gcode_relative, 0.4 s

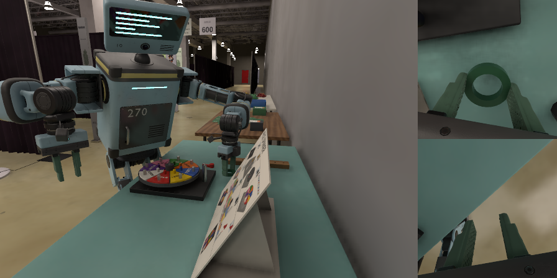R 419 -393 169, 0 0 -100, 13 -99 0, 32. L 495 169 46, 0 0 -100, -26 97 0, 53. Base. Camera 1121 -467 433, -74 62 -27, 64 77 0

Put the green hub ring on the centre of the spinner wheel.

T2 G91 G1 X-6.3 Y-8.4 Z13.7 A0.0 B0.0 C0.0 S43.2
